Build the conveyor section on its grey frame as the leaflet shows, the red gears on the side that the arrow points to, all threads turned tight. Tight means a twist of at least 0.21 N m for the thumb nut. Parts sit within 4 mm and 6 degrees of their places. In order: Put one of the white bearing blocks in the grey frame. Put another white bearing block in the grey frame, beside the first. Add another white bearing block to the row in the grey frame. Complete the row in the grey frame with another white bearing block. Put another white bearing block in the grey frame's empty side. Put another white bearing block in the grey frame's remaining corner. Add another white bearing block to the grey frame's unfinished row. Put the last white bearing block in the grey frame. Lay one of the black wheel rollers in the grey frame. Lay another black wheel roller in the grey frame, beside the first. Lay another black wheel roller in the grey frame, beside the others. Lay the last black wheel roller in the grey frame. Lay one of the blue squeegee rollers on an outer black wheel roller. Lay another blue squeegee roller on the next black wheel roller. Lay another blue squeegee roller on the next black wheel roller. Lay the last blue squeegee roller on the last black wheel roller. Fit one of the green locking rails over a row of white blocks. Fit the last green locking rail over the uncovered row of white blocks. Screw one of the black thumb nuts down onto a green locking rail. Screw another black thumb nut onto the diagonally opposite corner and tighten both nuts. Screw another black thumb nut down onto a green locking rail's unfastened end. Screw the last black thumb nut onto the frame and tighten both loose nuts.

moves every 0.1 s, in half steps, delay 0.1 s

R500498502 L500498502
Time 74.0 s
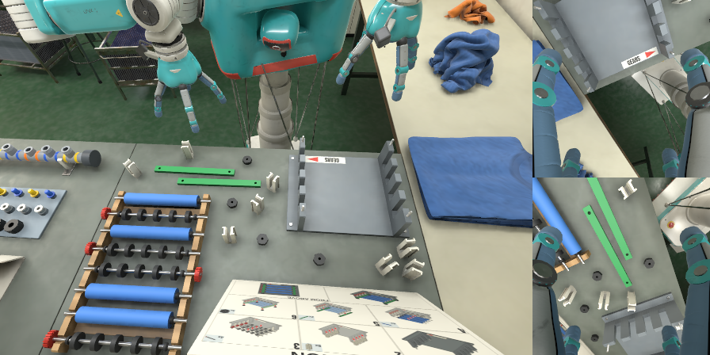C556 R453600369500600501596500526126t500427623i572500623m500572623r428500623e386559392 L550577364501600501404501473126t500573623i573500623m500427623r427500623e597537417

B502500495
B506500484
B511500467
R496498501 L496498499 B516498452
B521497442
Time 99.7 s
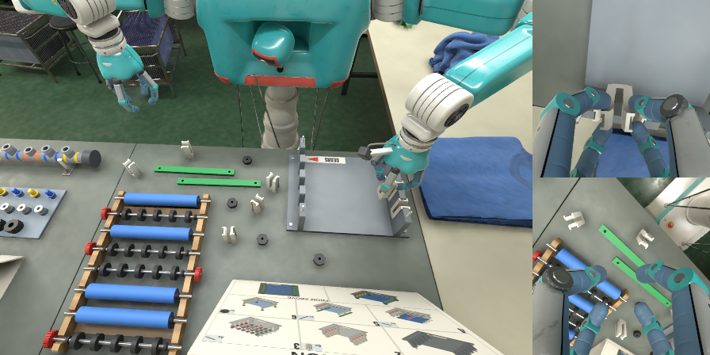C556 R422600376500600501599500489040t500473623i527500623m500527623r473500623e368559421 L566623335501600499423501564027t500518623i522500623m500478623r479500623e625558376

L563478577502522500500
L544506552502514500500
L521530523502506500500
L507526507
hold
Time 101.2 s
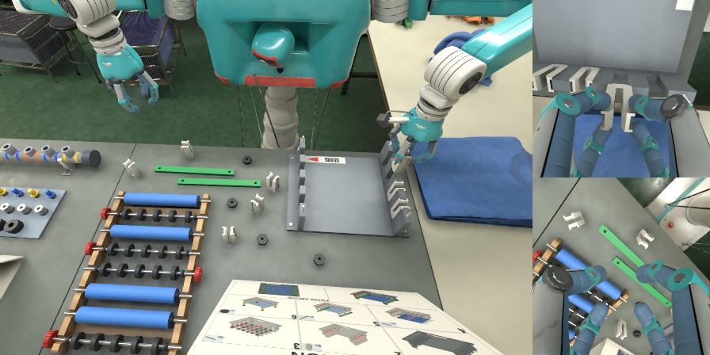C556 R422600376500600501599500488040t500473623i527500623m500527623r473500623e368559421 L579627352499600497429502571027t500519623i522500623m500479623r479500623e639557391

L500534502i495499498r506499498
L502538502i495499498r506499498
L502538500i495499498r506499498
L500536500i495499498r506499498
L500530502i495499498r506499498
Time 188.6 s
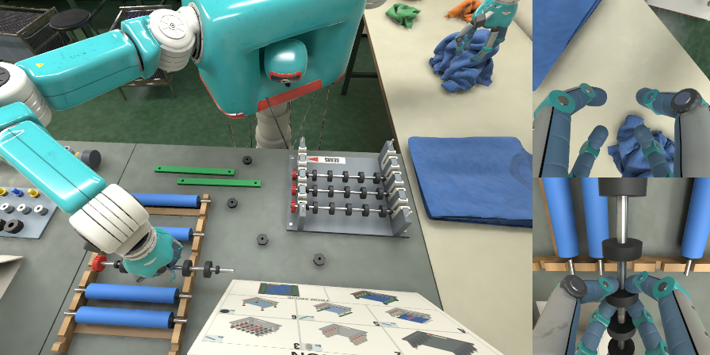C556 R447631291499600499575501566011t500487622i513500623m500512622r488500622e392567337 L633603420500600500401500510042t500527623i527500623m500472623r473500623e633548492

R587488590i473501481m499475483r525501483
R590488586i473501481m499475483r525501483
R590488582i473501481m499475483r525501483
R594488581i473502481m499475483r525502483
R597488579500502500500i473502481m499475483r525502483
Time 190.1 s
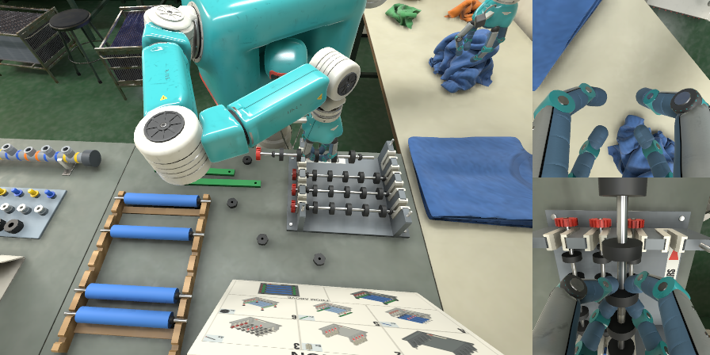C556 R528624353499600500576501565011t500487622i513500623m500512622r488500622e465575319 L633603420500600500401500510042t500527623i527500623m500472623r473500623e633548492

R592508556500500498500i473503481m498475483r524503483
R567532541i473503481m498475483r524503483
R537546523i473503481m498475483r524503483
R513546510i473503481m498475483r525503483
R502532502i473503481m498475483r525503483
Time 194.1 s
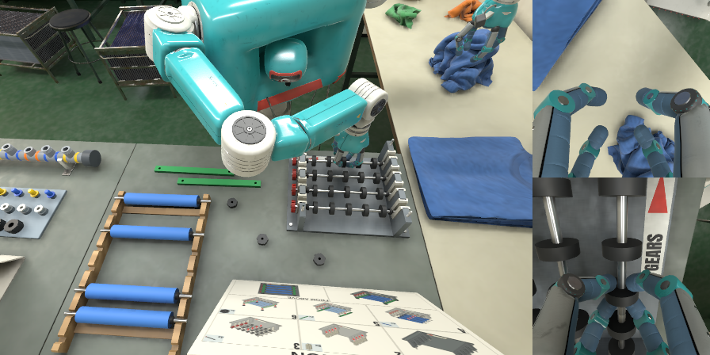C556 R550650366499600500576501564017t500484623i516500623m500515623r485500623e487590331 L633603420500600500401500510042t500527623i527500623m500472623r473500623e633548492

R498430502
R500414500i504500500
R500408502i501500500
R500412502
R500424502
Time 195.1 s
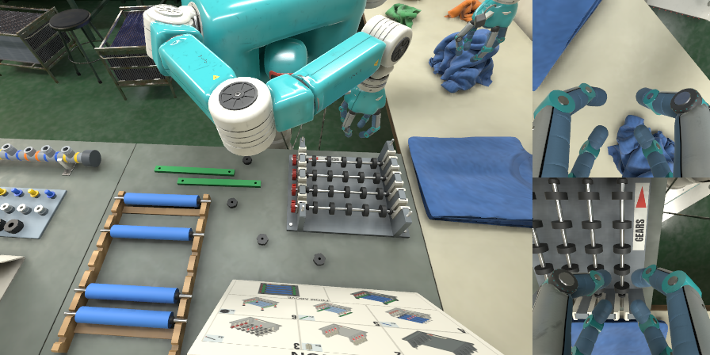C556 R550618366500600500577500564030t500478623i522500623m500522623r478500623e488572329 L633603420500600500401500510042t500527623i527500623m500472623r473500623e633548492

hold
hold
hold
R500498502
hold
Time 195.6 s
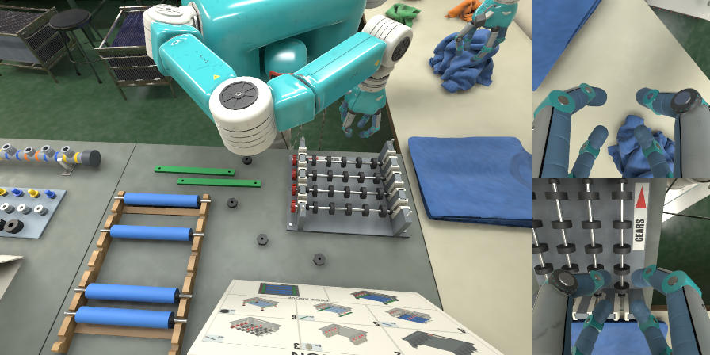C556 R550618366500600500577500564030t500478623i522500623m500522623r478500623e488572329 L633603420500600500401500510042t500527623i527500623m500472623r473500623e633548492

R500498502
hold
hold
B495500500
B483500500
B471500500
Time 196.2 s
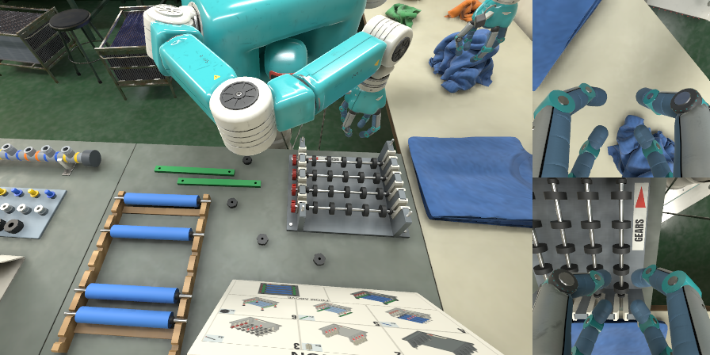C556 R549619367500600500577500564030t500478623i522500623m500522623r478500623e488572330 L633604420500600500401500510042t500527623i527500623m500472623r473500623e633548493

B466500500
B472500500
B485500500
hold
hold
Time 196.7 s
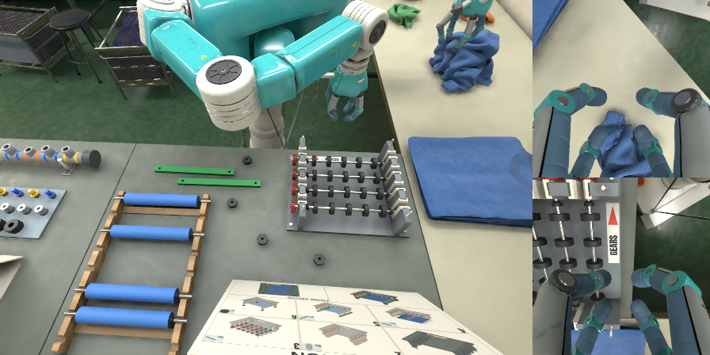C556 R543618380500600499576500565030t500478623i522500623m500522623r478500623e482572342 L626603434501600500400501510042t500527623i527500623m500472623r473500623e627548505

hold
hold
hold
hold
R474502487t500492500i509500500m500508500r492500500
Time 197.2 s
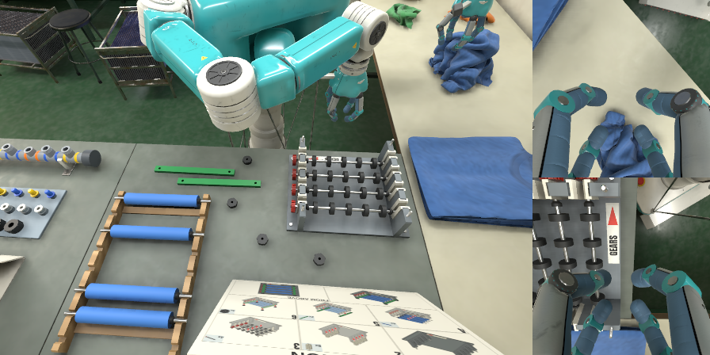C556 R543619380500600500576500565030t500478623i522500623m500522623r478500623e482572342 L626603433500600500400500510042t500527623i527500623m500472623r473500623e627548505

R443508471t500488500i512500500m500512500r488500500
R421514456
R410516448i506500500
R400518445
R395520442
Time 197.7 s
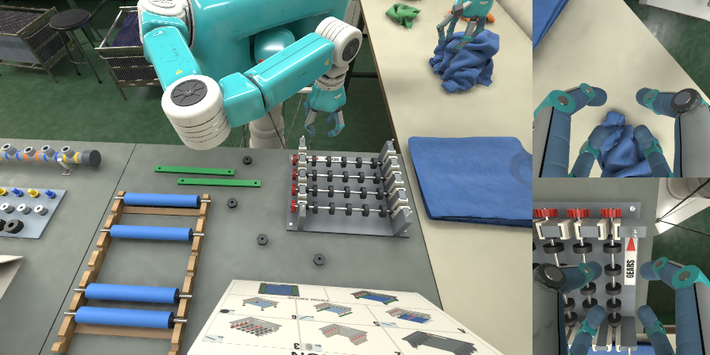C556 R527622370500600500576500564052t500467623i532500623m500533623r468500623e466575334 L627603433500600500400500510042t500527623i527500623m500472623r473500623e627548505

R395520442
R394518446500498502500
R390518449
R387520453
R386520461
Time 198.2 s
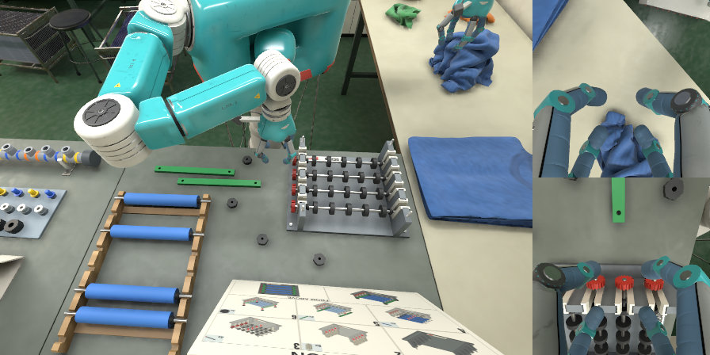C556 R498628355500600500576500565053t500466623i533500623m500534623r466500623e431578329 L627603433500600500400500510042t500527623i527500623m500472623r473500623e627548505

R385520467
R383520471
R382520475500498500500
R381520481
R379518484
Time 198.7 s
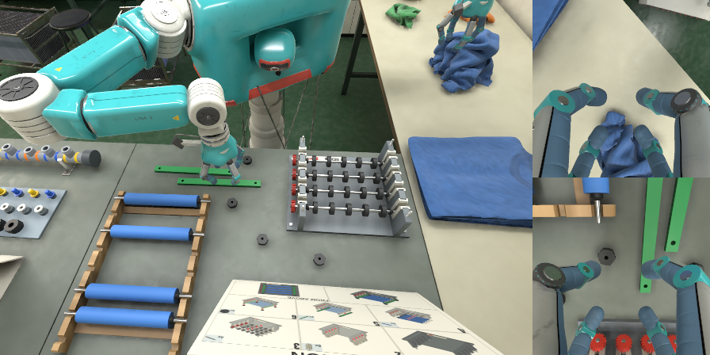C556 R466634346500600500575500566053t500466623i533500623m500534623r466500623e394573342 L626603433500600500400500510042t500527623i527500623m500472623r473500623e627548505

R378518488
R382518491
R392516490502500502500
R408514490
R430512493
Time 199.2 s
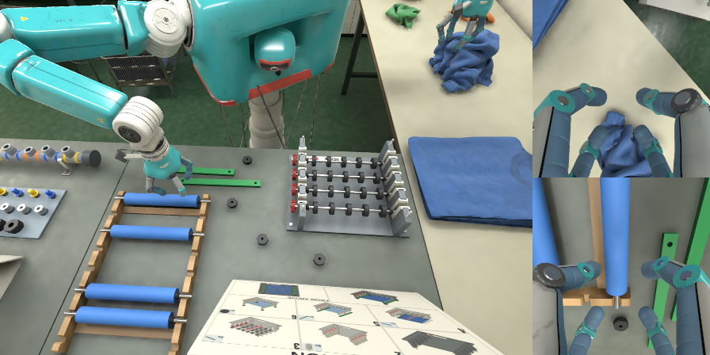C556 R434640342500600500575500566053t500466623i533500623m500534623r466500623e373556367 L626603433500600500400500510042t500527623i527500623m500472623r473500623e627548505

R448506495
R472502498
hold
R500498500
hold
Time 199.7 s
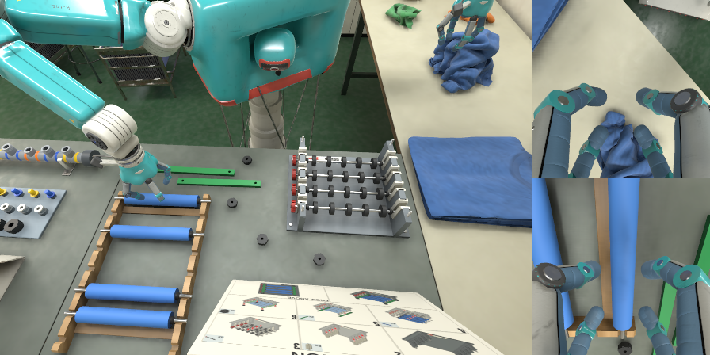C556 R423642341500600500575500566054t500466623i533500623m500534623r466500623e372549374 L626603433500600500400500510042t500527623i527500623m500472623r473500623e627548505

hold
hold
R501516504
R503534506498500498500
R501546504
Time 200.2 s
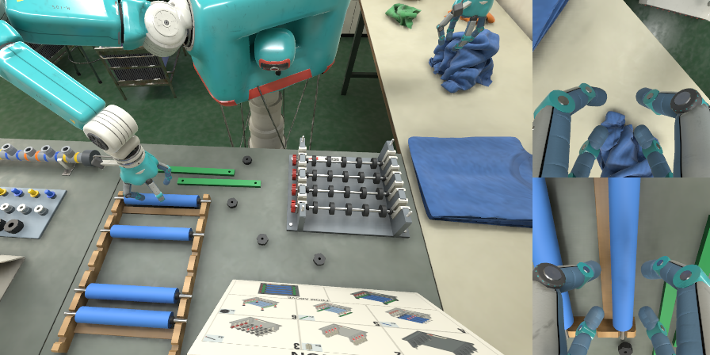C556 R423643341500600500575500566054t500466623i533500623m500534623r466500623e372550373 L626603433500600500400500510042t500527623i527500623m500472623r473500623e627548505

R502548500
R500538500
R500522500
R500508500
hold
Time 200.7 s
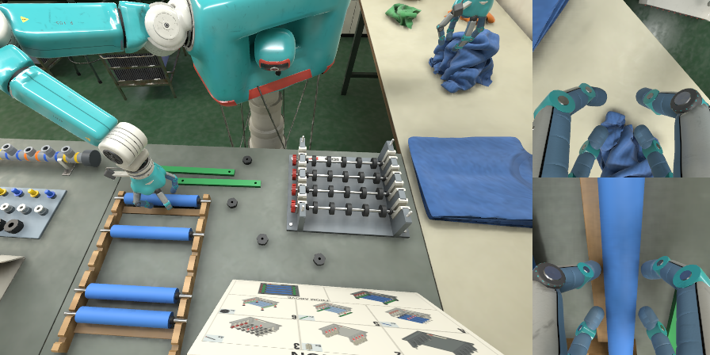C556 R423654341501600500575500566054t500466623i533500623m500534623r466500623e372557369 L626603433500600500400500510042t500527623i527500623m500472623r473500623e627548505

R500498502
hold
Rt500503500i496500500m500497500r503500500
Rt500504500i495500500m500496500r504500500
Ri495500500
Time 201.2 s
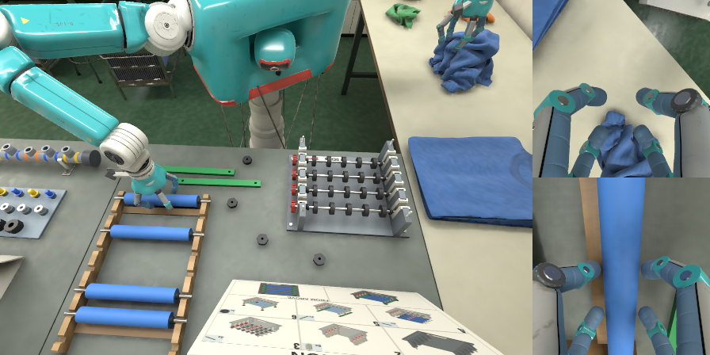C556 R423655342501600500575500566053t500467623i533500623m500533623r467500623e372557368 L626603433500600500400500510042t500527623i527500623m500472623r473500623e627548505

Rt500504501i495500500m500496501r504500501
Rt500504501i499500500m500496501r504500501
Rt500499500m500496500r499500500
Rt500502499i497500499m500498499r502500499
Rt500511496i484500495m500487495r515500495
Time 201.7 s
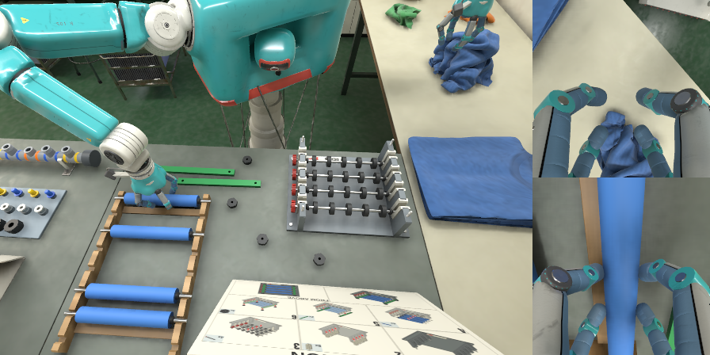C556 R423654341501600500575500566045t500470624i529500624m500529624r470500624e372557369 L626603433500600500400500510042t500527623i527500623m500472623r473500623e627548505

Rt500520492i473500488m500476489r527500489
Rt500524488i467500482m500469483r533500483
R500494500t500523489
R500468500
R504438501t500521490
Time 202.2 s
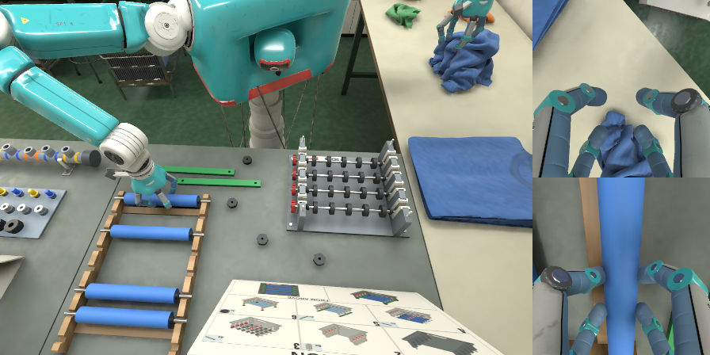C556 R423654342501600500575500566039t500474622i527500623m500527623r472500623e372557369 L626603433500600500400500510042t500527623i527500623m500472623r473500623e627548505

R526422499
R557424495
R588444489
R610468488e537566414
R621480487e562576397
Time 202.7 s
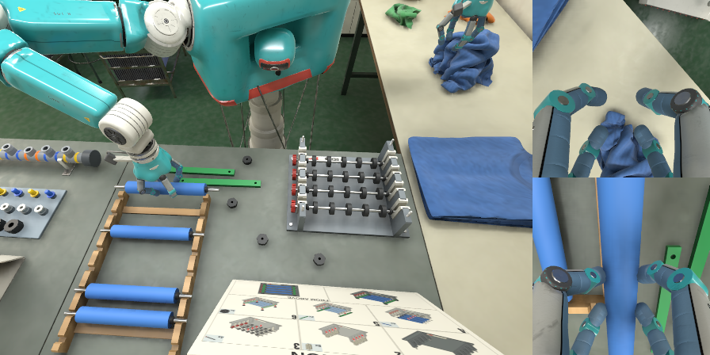C556 R435638340501600500575500566039t500474622i527500623m500527623r472500623e373556367 L626603433500600500400500510042t500527623i527500623m500472623r473500623e627548505

R623482488e579570399
R620484489e595560407
R622484490
R620484489
R620484491
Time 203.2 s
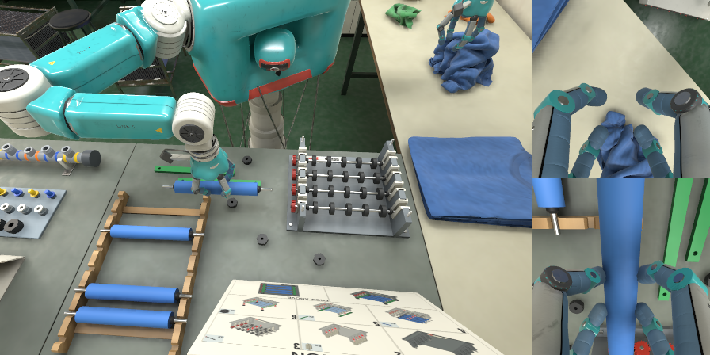C556 R468634337500600500575500566039t500474622i527500623m500527623r472500623e396574341 L626603433500600500400500510042t500527623i527500623m500472623r473500623e627548505

R620482489
R620482489
R620484491500502498500
R620484491
R620482489
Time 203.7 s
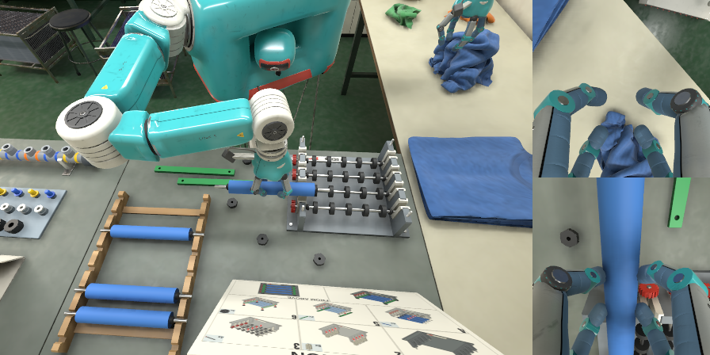C556 R502631334500600500576500565039t500474622i527500623m500527623r472500623e430580329 L627603433500600500400500510042t500527623i527500623m500472623r473500623e627548505

R620482489498500500500
R618484491
R616488491e616484527
R602498491
R584510491
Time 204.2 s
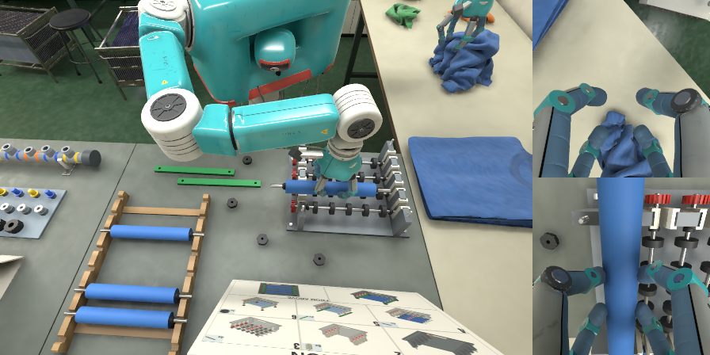C556 R535628331500600500576500565039t500474622i527500623m500527623r472500623e463578333 L627603433500600500400500510042t500527623i527500623m500472623r473500623e627549505

R549526494
R518532498
R502522498
hold
hold
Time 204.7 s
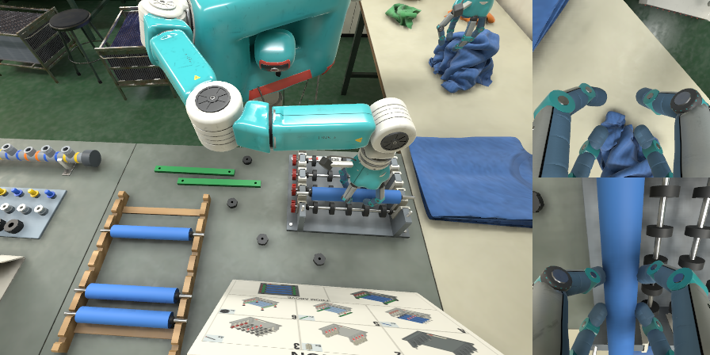C556 R547634329500600500576500565039t500474622i527500623m500527623r472500623e475580338 L627603433500600500400500510042t500527623i527500623m500472623r473500623e627549505

R498496502t500520491i468501481m501469483r531501483
hold
R498502498500502500500
R499508496
R498512498500502500500
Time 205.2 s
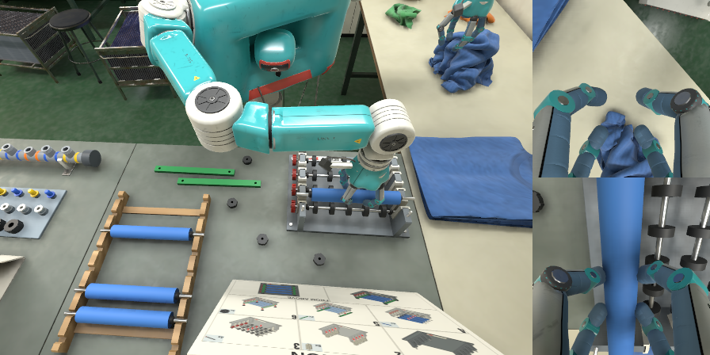C556 R547635329500600500576500565039t500474622i527500623m500527623r472500623e475581338 L627603433500600500400500510042t500527623i527500623m500472623r473500623e627549505

R498512502
R499512504
R500510502
R500508502
R500508502
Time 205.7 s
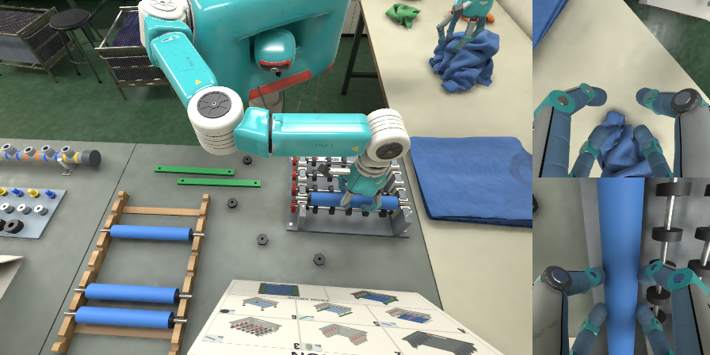C556 R547639328500600500577500564039t500474622i527500623m500527623r472500623e475583339 L627603433500600500400500510042t500527623i527500623m500472623r473500623e627549505

R500508502
R498506502i468501481m501469483r532501483
Ri468501481m501469483r532501483
Ri468501481m501469483r532501483
Ri468501481m501469483r532501482
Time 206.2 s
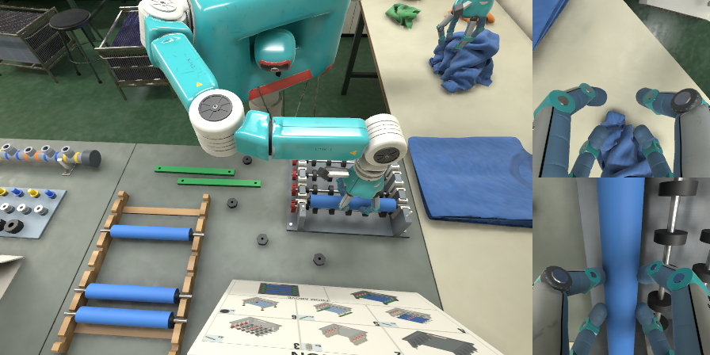C556 R547642329500600500577500564039t500474622i527500623m500527623r472500623e475585339 L627603433500600500400500510042t500527623i527500623m500472623r473500623e627549505

Ri468501481m501469483r532501482
R500498500t500515494i474501487m501476488r525501488
Rt500505498i491500497m500491497r509500497
R500496502t500499500i501500500m500501500r499500500
Rt500498500i502500500m500502500r498500500
R500492502t500497500i503500500m500504500r497500500
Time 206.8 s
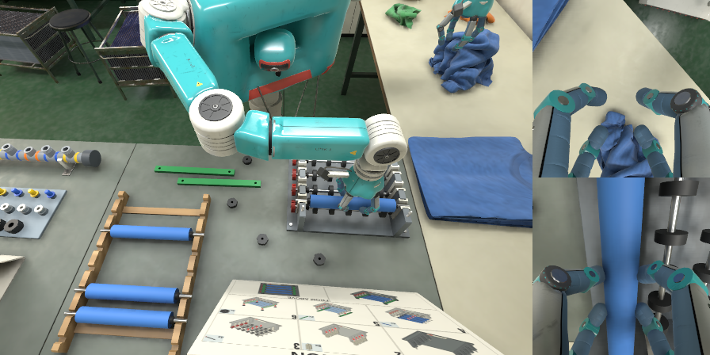C556 R547642329500600500577500564041t500472622i527500623m500527623r472500623e475585339 L627603433500600500400500510042t500527623i527500623m500472623r473500623e627549505

R500468502i503500500r497500500
R494442501t500498500m500503500r497500500
R470434498i503500500
R442440497t500498500m500502500e439468472
R410466492e412482464
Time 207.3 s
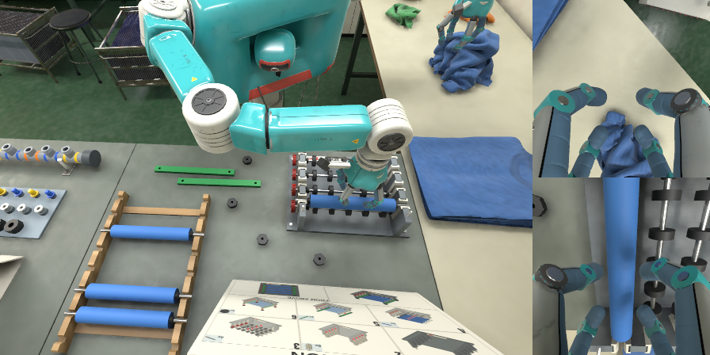C556 R544632328500600500577500564049t500469623i531500623m500532623r468500623e472580337 L627603433500600500400500510042t500527623i527500623m500472623r473500623e627549505

R390494492i501500500e389502466
R380512491e384510473
R382512491
R380512491502498500500
R380512491
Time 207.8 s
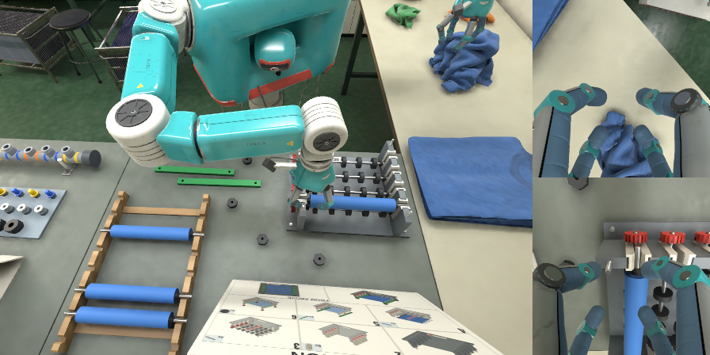C556 R516630326501600499577500564052t500467623i533500623m500533623r467500623e443579329 L627603433500600500400500510042t500527623i527500623m500472623r473500623e627548505

R380514491
R382514491
R382512491
R382512491500498502500
R382512491
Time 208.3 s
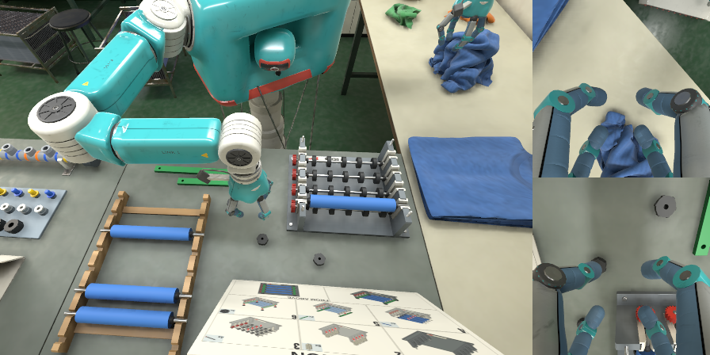C556 R483634323501600500576499565052t500467623i533500623m500533623r467500623e411579334 L627603433500600500400500510042t500527623i527500623m500472623r473500623e627548505

R382512491
R382514491e412462559
R382514491
R380512491
R386512493
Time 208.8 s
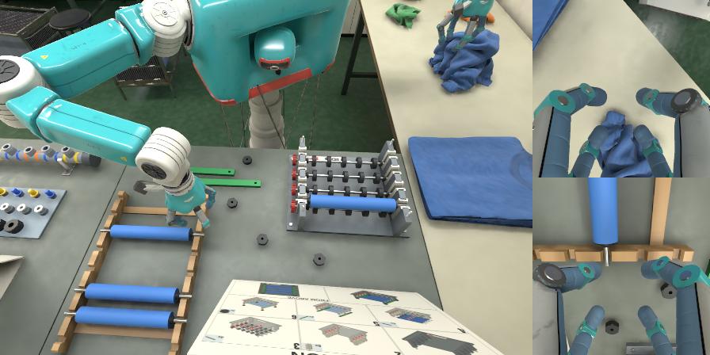C556 R450638320500600500576500565052t500467623i533500623m500533623r467500623e386570349 L627603433500600500400500510042t500527623i527500623m500472623r473500623e627547505

R398510493500498500500
R412508493
R432506495
R452504496
R474502499
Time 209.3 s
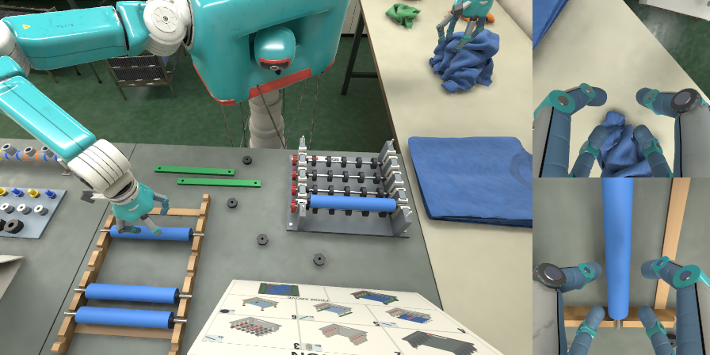C556 R425642318501600500575500566052t500467623i533500623m500533623r467500623e375560363 L626603433500600500400500510042t500527623i527500623m500472623r473500623e627548505

hold
R500498500
R500498500
R500500500
R500514498
R501530496
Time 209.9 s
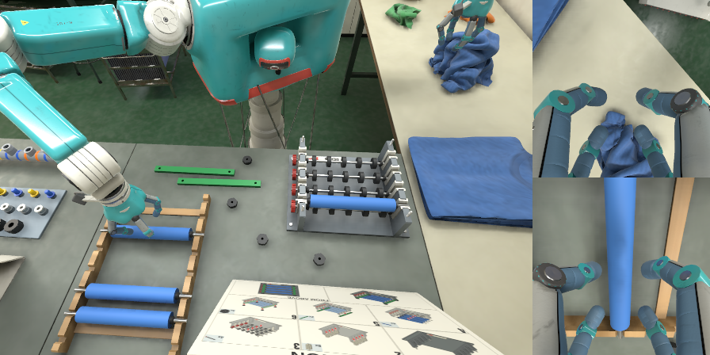C556 R421642318500600500575500566052t500467623i533500623m500533623r467500623e374559364 L626603433500600500400500510042t500527623i527500623m500472623r473500623e627548505

R500544498
R500548500
R500538502
R500522500
R500508500
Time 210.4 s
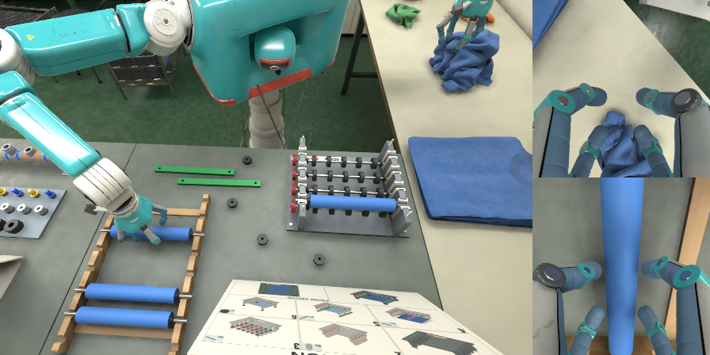C556 R421653317500600500575500566052t500467623i533500623m500533623r467500623e375565361 L626603433500600500400500510042t500527623i527500623m500472623r473500623e627548505

hold
hold
Rt500503500i495500500m500497500r504500500
Rm500496500r505500500
Rt500504501i495500500m500496500
Rt500504500i499500499m500496500r505500500
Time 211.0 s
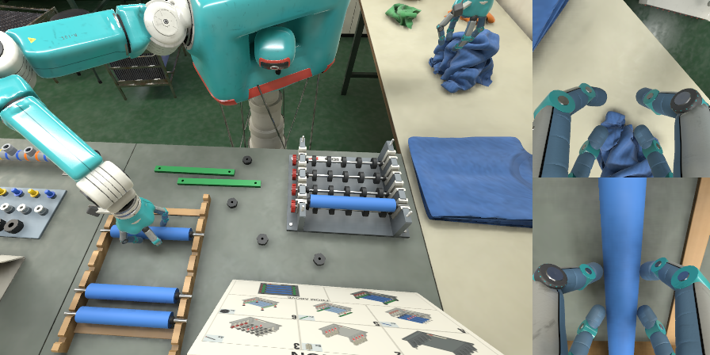C556 R421655317500600500575500566048t500469623i531500623m500531623r470500623e375566361 L626603433500600500400500510042t500527623i527500623m500472623r473500623e627548505

Rt500504500m500496500r500500499
Rt500504499i492500498m500494499r507500498
Rt500512495i478500492m500481493r519500492
Rt500520490i468500485m500471485r530500485
R500494500t500521490i468500484m500469484r531500484
R500466500m500470484
R504434502500500500500i469500483
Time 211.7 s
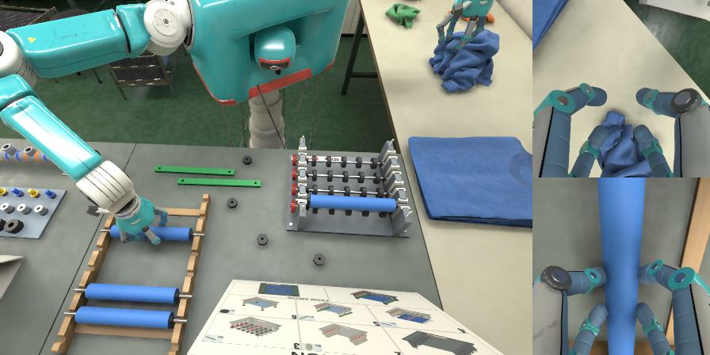C556 R421655317500600500575500566039t500474622i527500623m500527623r473500622e375565361 L626603433500600500400500510042t500527623i527500623m500472623r473500623e627548505

R530420514
R561424526m500470483
R588446536
R607470544
R617482547e546540439
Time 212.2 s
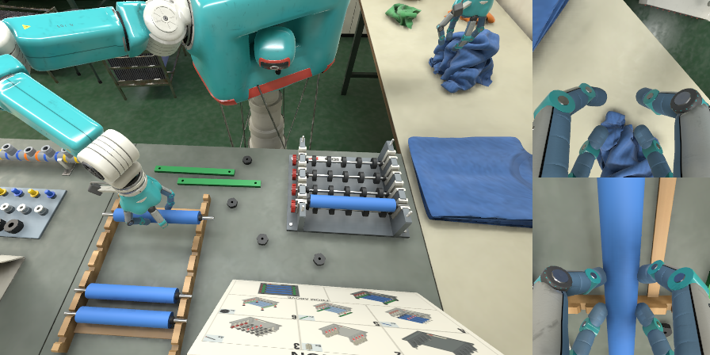C556 R433638322500600500575500566039t500475622i527500623m500527623r473500622e376561360 L626603433500600500400500510042t500527623i527500623m500472623r473500623e627548505

R619484548500502500500e557542433
R617482543e574544429
R620482542e592544427
R620484538e606538431
R623484532
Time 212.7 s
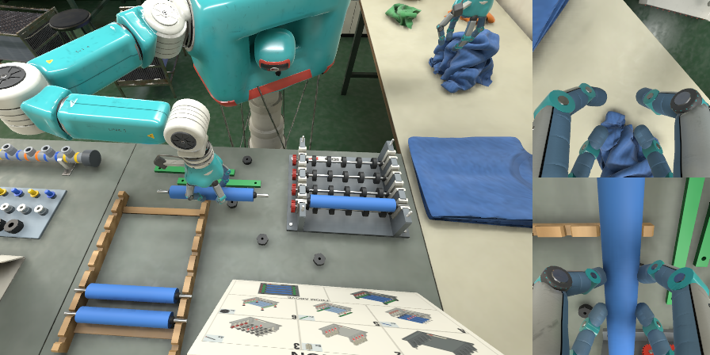C556 R466634334500600500576500565039t500475622i527500623m500527623r473500622e394573342 L626603433500600500400500510042t500527623i527500623m500472623r473500623e627548505

R624484526
R624482520500500498500
R623482516
R624484510
R625484504
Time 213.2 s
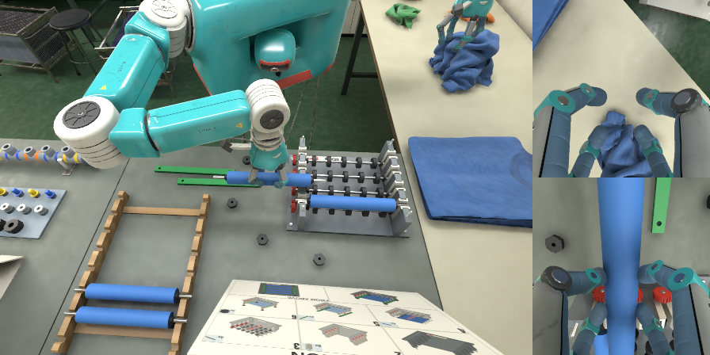C556 R500630341500600500576500565039t500475622i527500623m500527623r473500622e429580329 L627603433500600500400500510042t500527623i527500623m500472623r473500623e627549505

R625482500500502498500t500518492i469501483r531501484
R623482498i469501483r531501484
R621486497i469501483r531501484
R609498498i469501483m500469483r531501483
R591510500i469501483r531501483
